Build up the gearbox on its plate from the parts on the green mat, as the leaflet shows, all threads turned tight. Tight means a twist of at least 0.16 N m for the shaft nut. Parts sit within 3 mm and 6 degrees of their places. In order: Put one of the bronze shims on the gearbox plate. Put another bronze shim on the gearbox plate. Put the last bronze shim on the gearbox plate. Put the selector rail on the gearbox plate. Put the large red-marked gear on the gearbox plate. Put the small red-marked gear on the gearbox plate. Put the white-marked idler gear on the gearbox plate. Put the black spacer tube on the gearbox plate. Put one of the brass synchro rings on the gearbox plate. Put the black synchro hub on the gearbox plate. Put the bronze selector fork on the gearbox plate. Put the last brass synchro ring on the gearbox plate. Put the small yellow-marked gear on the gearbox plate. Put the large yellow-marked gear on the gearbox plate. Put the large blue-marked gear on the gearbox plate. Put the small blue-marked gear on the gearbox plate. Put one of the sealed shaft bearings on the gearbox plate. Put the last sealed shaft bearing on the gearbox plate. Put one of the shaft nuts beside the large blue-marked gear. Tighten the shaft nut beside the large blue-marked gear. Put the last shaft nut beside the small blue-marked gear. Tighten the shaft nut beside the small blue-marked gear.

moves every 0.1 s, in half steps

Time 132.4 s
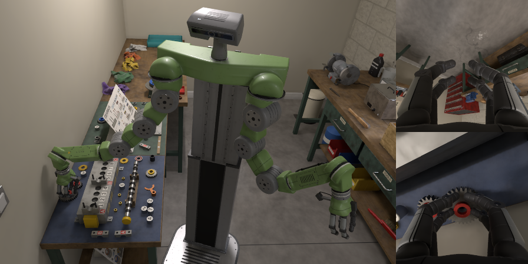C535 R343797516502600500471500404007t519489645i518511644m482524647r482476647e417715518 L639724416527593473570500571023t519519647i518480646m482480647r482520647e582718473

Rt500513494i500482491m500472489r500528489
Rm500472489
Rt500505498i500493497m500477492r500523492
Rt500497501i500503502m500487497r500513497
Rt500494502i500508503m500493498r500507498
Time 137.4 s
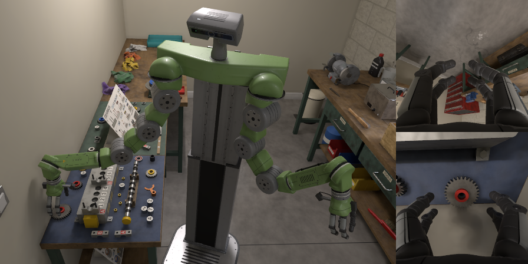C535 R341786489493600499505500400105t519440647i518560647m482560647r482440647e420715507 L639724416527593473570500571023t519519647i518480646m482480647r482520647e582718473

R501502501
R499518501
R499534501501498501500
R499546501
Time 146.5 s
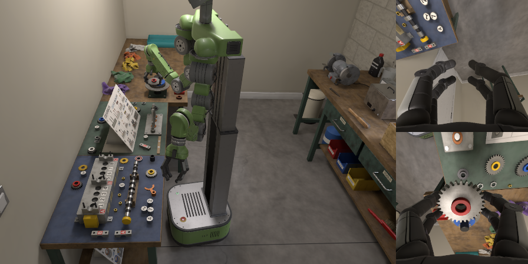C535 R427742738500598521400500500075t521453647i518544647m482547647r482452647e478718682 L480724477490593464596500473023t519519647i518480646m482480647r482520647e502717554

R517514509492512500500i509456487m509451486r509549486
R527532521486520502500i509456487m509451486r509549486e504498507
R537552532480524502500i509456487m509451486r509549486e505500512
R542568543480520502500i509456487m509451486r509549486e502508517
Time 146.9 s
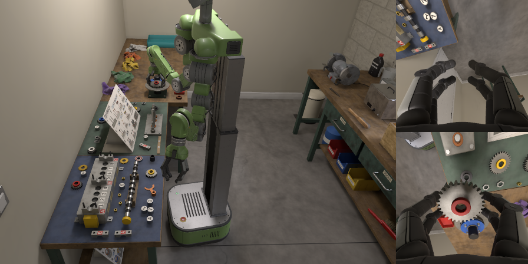C535 R432750742502599511401500513075t521453647i518544647m482547647r482452647e478718684 L480724477490593464596500473023t519519647i518480646m482480647r482520647e502717554

R540580550483512502500i509456487m509451486r509549486e499520523 Le500498500
R530588554490498504500i509456486m509451486r509549486
R520590555497484503500i509456486m509452486r509549486
R507592550506474500500i509456487m509451486r509549486
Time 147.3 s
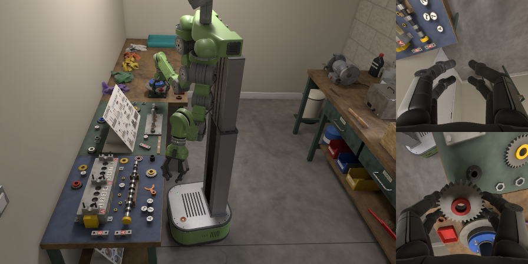C535 R438769753500600502401500513075t521453647i518544647m482547647r482452647e478724689 L480724477490593464596500473023t519519647i518480646m482480647r482520647e502717554

R499592541510470499500i510456487m510451486r510549486
R497580527508474500500i510456487m510452487r510549486
R499562514507484502500i510456487m510452487r510549486
R501536504i510456487m510452487r510549486
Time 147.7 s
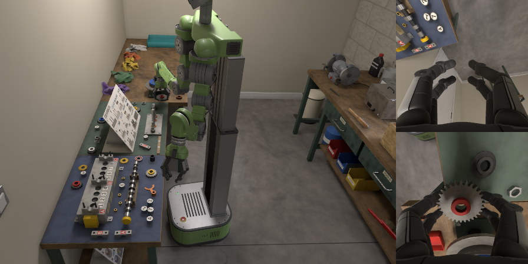C535 R438788760500600506400500496075t521453647i518544647m482547647r482452647e477727690 L480723477490593464596500473023t519519647i518480646m482480647r482520647e502717554

R501510499i510456487m510451486r510549486
Ri510456487m510451486r510549486
Ri510456487m510451486r510549486
Ri510456487m510452486r510549486
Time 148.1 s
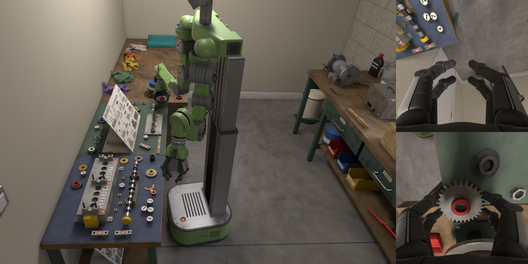C535 R438790760500600507400500495075t521453647i518544647m482547647r482452647e478728690 L480724477490593464596500473023t519519647i518480646m482480647r482520647e502717554

R501494499500498500500i510456487m510452486r510549486
R501500499i510456487m510451486r510549486
R499516499i510456487m510451486r510549486
R497530497i510456487m510452486r510549486
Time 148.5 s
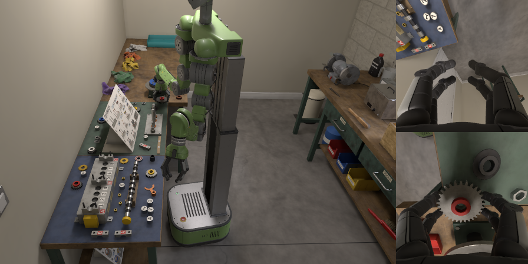C535 R437792760500600507400500494075t521453647i518544647m482547647r482452647e478728690 L480724477490593464596500473023t519519647i518480646m482480647r482520647e502717554

R499532499i510456487m510452487r510549486
R499528499i510456487m510452486r510549486
R500520500i510456487m510451486r510549486
R501512499i510456487m510451486r510549486
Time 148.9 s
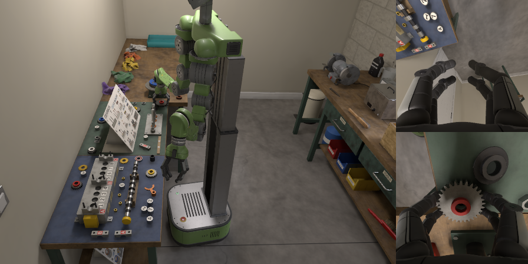C535 R437799760500600507400500494075t521453647i518544647m482547647r482452647e477728690 L480724477490593464596500473023t519519647i518480646m482480647r482520647e502717554

Ri510456487m510452486r510549486
R503498497i510456487m510452487r510549486
Ri510456487m510452486r510549486
Ri510456487m510451486r510549486
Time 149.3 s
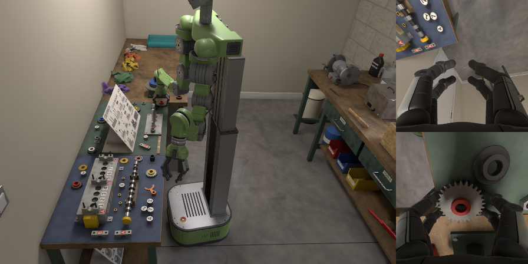C535 R437800760500600507400500494075t521453647i518544646m482547647r482452647e477728691 L480724477490593464596500473023t519519647i518480646m482480647r482520647e502717554

R503502500t497520498i504469494m504466494r504535494
Rt499504500i502493500m502492500r502508500
Rt500499500i500501500m500501500r500499500
Rt500499500i500501500m500501500r500499500
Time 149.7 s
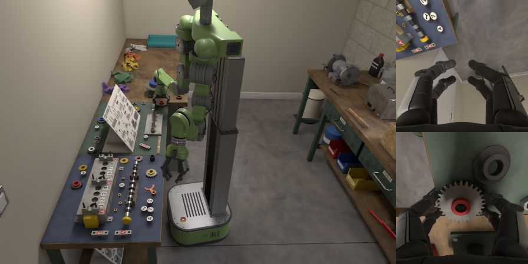C535 R437800760500600507400500494079t522451647i518546647m482548647r482450647e477728691 L480724477490593464596500473023t519519647i518480646m482480647r482520647e502717554

Rt499499500i500501500m500501500r500499500
R501500499t499498500i500501500m500501500r500499500
Rt498494500i500508500m500506500r500495500
Rt498494500i500509500m500507500r500494500
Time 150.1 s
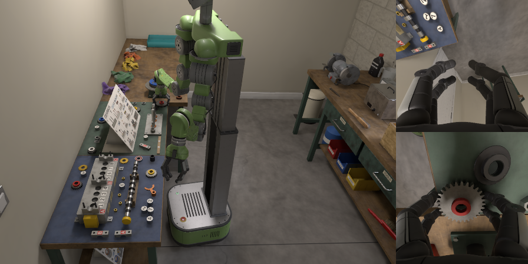C535 R437800760500600507400500494086t521448647i518549646m482551647r482447647e477729691 L480724477490593464596500473023t519519647i518480646m482480647r482520647e502717554

Rt497495500i500509500m500505500r500494500
Rt498499500i500506500m500501500r500499500
R500496500t499501500i500501500r500502500
R501484501i500498500
